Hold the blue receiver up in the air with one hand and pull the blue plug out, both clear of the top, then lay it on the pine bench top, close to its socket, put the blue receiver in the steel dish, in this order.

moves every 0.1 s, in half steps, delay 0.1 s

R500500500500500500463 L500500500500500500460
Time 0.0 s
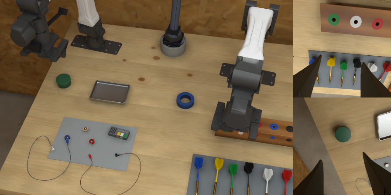C550 R414754515502600502595499470075 L558760443501600504595500470075

R501502494500498500500 L490500503501500504460
R502506484498496500500 L475498507501498508460
R504508471496494501500 L455498512502496514463
R507510459492490501500 L435496515503496520500
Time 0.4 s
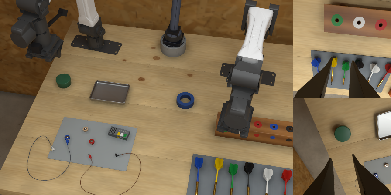C550 R414754513502600502596499471038 L556760443498600504596504471024

R509514446490486501500 L416494519504496528500
R510518438490484501500 L398492526504494534500
R513522428488482502500 L387492527505494538500
R514524422488480502500 L381492530507494539500
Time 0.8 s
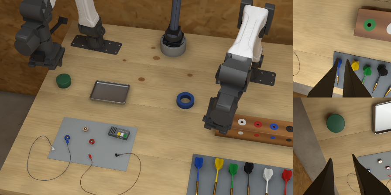C550 R416757503501600497598498480038 L539760447479598507594522474015

R515524415486478500500 L379490528507494539500
R517526413486478500500 L377488530507492539500
R516526411486476500500 L377488528505492540500
R518528411486476502500 L377488530505492540500
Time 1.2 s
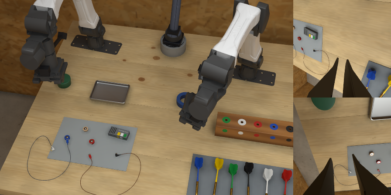C550 R419762488501599488600498494038 L516759452455589510586546480015

R516528411484476502500 L377486528507494539500
R518528411484476502500 L377486528508494541500
R517532415486478500500 L379486530508494541500
R518540419490482499500 L381490532507494539500
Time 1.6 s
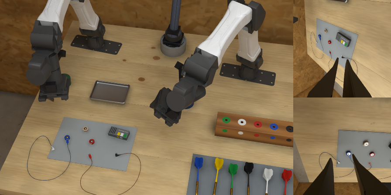C550 R422767472503598479600499509038 L493756457433573511572568486015

R515546431492486501500 L385492533507494537500
R513548444 L389492531507494537500
R508544457496494501500 L401494527506494533500
R505540465 L416498523508496527500
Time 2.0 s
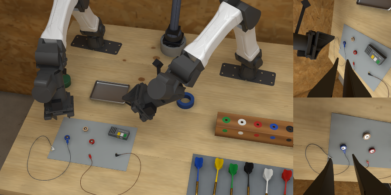C550 R424774461504597475599500516038 L474755462418556510555583491015

R505532475 L436502519507498519500
R504526481 L453504512504498514500
R504518487 L471504510503498508500
L487506506503500504500
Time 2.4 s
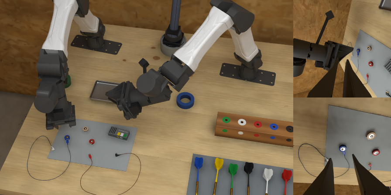C550 R424780456504597474598500518038 L460753465410542509541591495015

L494506503
hold
hold
R501508494
R503518490502502500500
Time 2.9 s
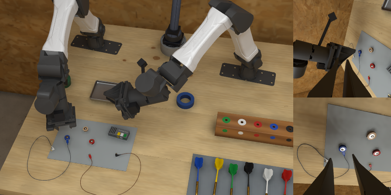C550 R425781456504597474598500518038 L459753465409541509540591495015

R504530487
R502538486502504500500
R502540488
R503538494
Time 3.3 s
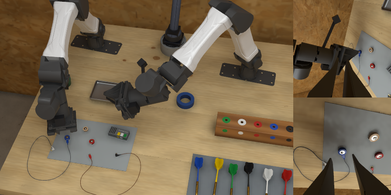C550 R425785454504597475599500517038 L459753465409541509540591495015

R502534498
R502528502
R502520502
hold
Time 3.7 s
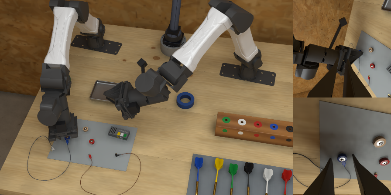C550 R425790453504597475599500516038 L459753465409541509540591495015

hold
R502514502502500502462
hold
hold
hold
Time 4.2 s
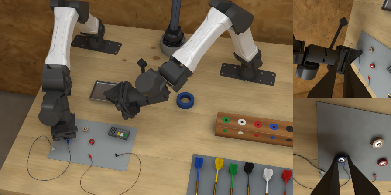C550 R426790453504597475599500516020 L459753465409541509540591495015

R496512503 L496506503
R496496503 L488510500
R501476504502502500500 L477514497504500497500
R501448508501502496500 L465518495
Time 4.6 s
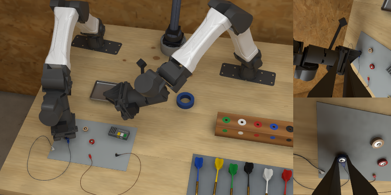C550 R425790453504597475599500516017 L459754466409541510541591495015

R502428514497500490500 L457520496504500497500
R506422533493502479500 L449526493506500497500
R511428551492502469500 L444530491506500497500
R515444565493502463500 L443534493506500497500
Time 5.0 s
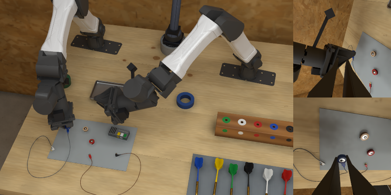C550 R427779458513596475598490515017 L450758464410542511542591498015

R517458566495502462500 L445534499
R516468562498500466500 L450528505
R513472553498500472500 L459522508502500498500
R511476539497500478500 L469516506
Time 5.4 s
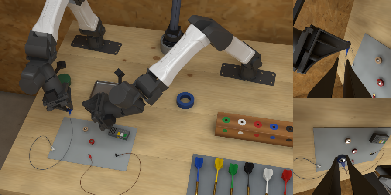C550 R429772468532590472595471515017 L441763464410542512543590499015

R507482525498500486500 L478512505
R504488514499500492500
hold
hold
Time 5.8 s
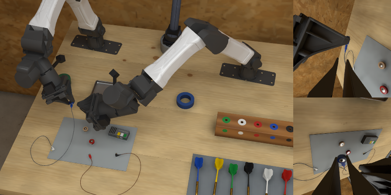C550 R430769473542586471591461515017 L437764465410543512543590499015

L496506503
L490514503504500499500
L485520506506500501500
L477526509506500503500
L472524514506502503500
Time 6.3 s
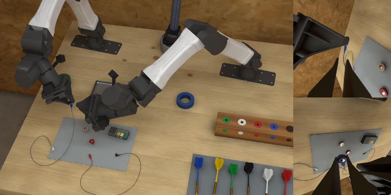C550 R430769473542586471591461515017 L436766465410542513543590501015

L470518516
L472512516
L476508513
L481506509
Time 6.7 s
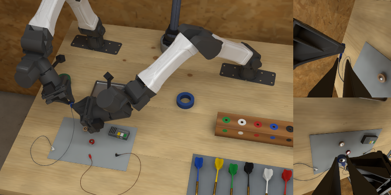C550 R430769473542586471591461515017 L431769468410541514542591503015

hold
hold
hold
L496504501500500500485
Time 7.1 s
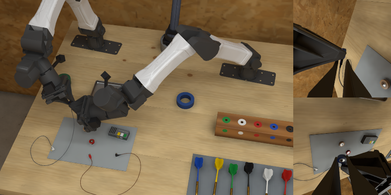C550 R430769473542586471591461515017 L429770469410541515541591503015

hold
hold
hold
R501496506 L498506498500498500500
R503498520506500499500 L498506482498492500500
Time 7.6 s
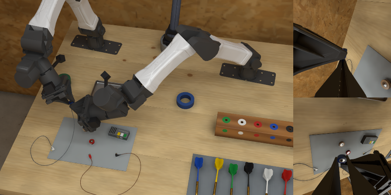C550 R430769473542586471591461515017 L429769468410540515541591503003

R505502536514500498500 L499506466496486501500
R507504552522500497500 L501506449492482499500
R509506565530502496500 L505504431490476499500
R510506577536502495500 L509502414488472500500
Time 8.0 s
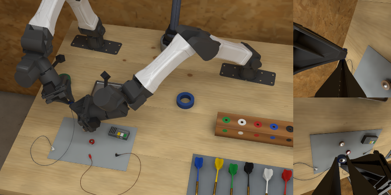C550 R430769474541587471591461515017 L429769467409540513541591503003

R511506585540502495500 L511502402486468500500
R513502571 L513498414
hold
L496494486496494503500
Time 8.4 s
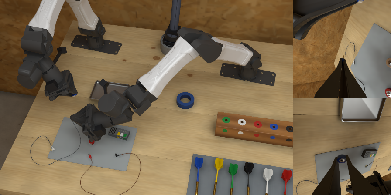C550 R432770484543589485590458507017 L431770455409541500541591504003

hold
L496494499
hold
hold
L499502508499498494500
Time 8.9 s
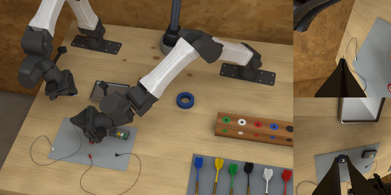C550 R432770485543589486590457507017 L431769454408540498540592504003

L502504512501498490500
L506508517502496484500
L507504521502496482500
L508498527501494478500
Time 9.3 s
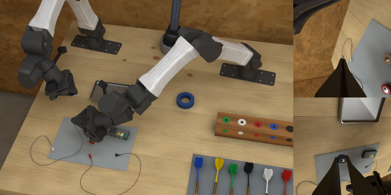C550 R432770485543589486590457507017 L431772456411546497546589506003

L508498531503494473500
L509502535504492469500
L511504539503492465500
L514504543503492463500
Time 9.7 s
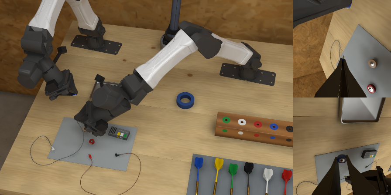C550 R432770485543589486590457507017 L433775462422562495561578510003

L516508544503492463500
L516518544505492463500
L516532544507492463500
L515552540506492467500
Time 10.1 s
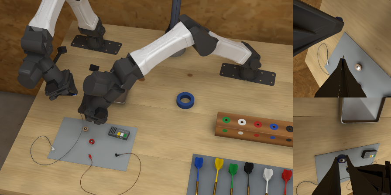C550 R432770485543589486590457507017 L436776470438578493577562515003

L514564532505494475500
L511568525504496485500
L506560515501498494500
L503550510
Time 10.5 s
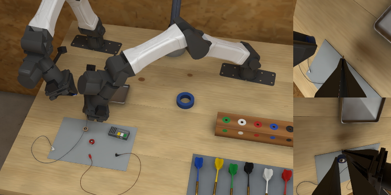C550 R432770485543589486590457507017 L438786476452588493585548520003

L501536506
L499520504
hold
hold
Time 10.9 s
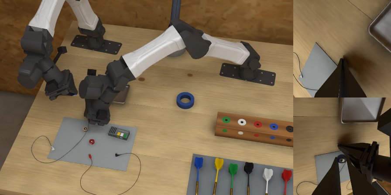C550 R432770485543589486590457507017 L438791476452588493585548520003

hold
L507516507501500494515
hold
hold
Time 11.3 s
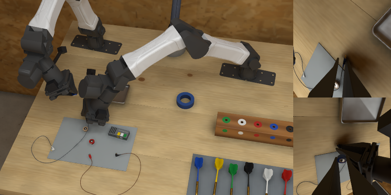C550 R432770485543589486590457507017 L437790476451587492584550520018

hold
L515516508
L519504508
R506500511502500502500 L526486511
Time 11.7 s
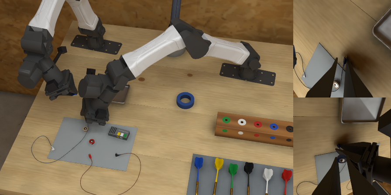C550 R432770485543589486590457507017 L437790476451587492584550520018

R515504518501500506500 L534462512503500494500
R525508525498500512500 L541438509
R538510529494498519500 L553418505
R551514534493498525500 L572418498
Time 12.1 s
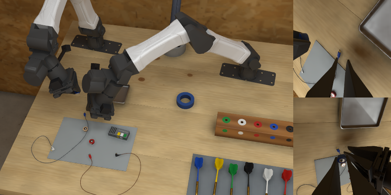C550 R435771488539591486592462508017 L444784478454589494586546521018

R560520540492498529500 L594428494
R569524545490498534500 L610444493
R573526549489498536500 L617454499
R569532547490498534500 L613462501
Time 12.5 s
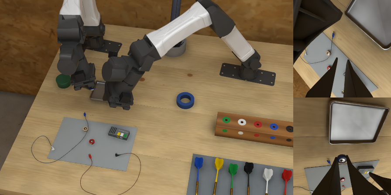C550 R447775495521596481598481511017 L461771476453588493586547521018

R556544541492500529500 L599466503
R536554529495500521500 L583468501
R520556517 L569472503
R507548509499500504500 L555478503
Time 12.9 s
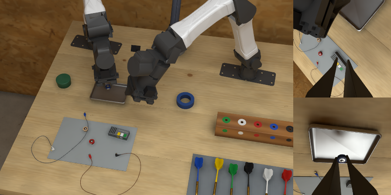C550 R457784502505597476599499513017 L479765476453588493586547521018

R503538504 L541484503
R500526502 L526490501
hold
R500508502 L508498501
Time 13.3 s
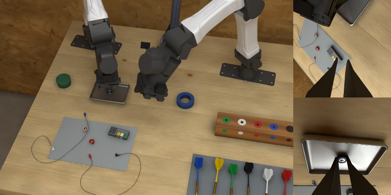C550 R457790502504597475599499513017 L485762476453588493586547521018

R500506502
hold
hold
R500502502500500502519
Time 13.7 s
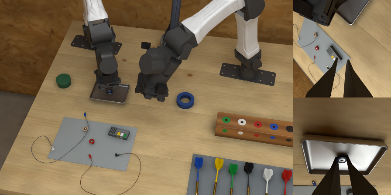C550 R457790502504597475599499513017 L486762476454588493586547521018

R500494502
R500482502
R500466500
R500442498
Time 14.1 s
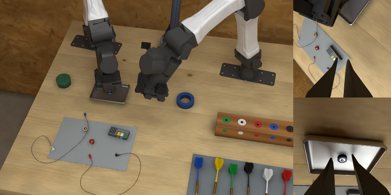C550 R457788503503597477599500513036 L486762476454588493586547521018

R500424498
R501410504
R500408512
R496420517
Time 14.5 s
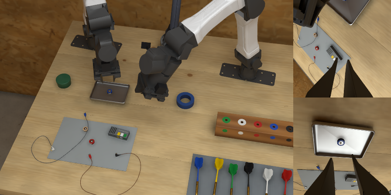C550 R457774503504597476599500513036 L486762476454588493586547521018

R496440515
R497464510
hold
hold
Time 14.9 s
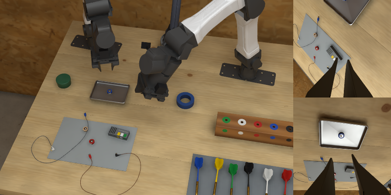C550 R456765506503597476599500513036 L486762476454588493586547521018

hold
hold
hold
hold
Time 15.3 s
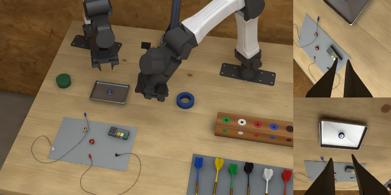C550 R456765506503597476599500513036 L486762476454588493586547521018

hold
hold
hold
hold
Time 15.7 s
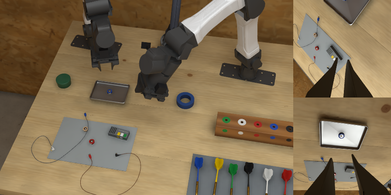C550 R456765506503597476599500513036 L486762476454588493586547521018

hold
hold
hold
hold
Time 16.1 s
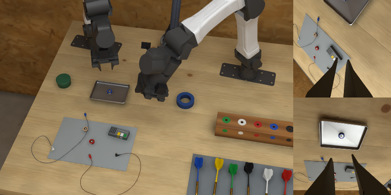C550 R456765506503597476599500513036 L486762476454588493586547521018

hold
hold
hold
hold
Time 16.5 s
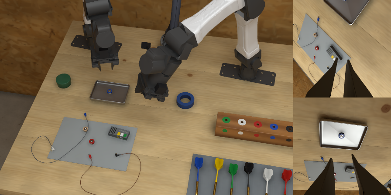C550 R456765506503597476599500513036 L486762476454588493586547521018

done
